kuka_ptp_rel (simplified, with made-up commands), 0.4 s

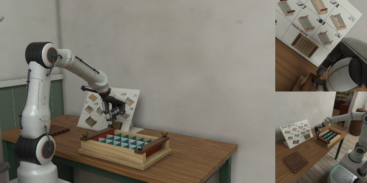R joints -10 5 111 -17 30 7, 648 112 120, 3 1 -100, 100 5 3, 1, tips 18 50 177, 22 82 179, 9 62 106, -14 57 94, -31 55 84. Torso joints 400. Base. Camera -618 -958 558, 81 57 -16, 57 -82 -2

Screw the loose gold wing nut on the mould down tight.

PTP_REL {A1 -4.96, A2 1.12, A3 -1.25, A4 -23.90, A5 9.01, A6 32.36}
GRIP(0.0)
SET_thumb({thumb_x 3.9, thumb_y 2.1, thumb_z -1.5})
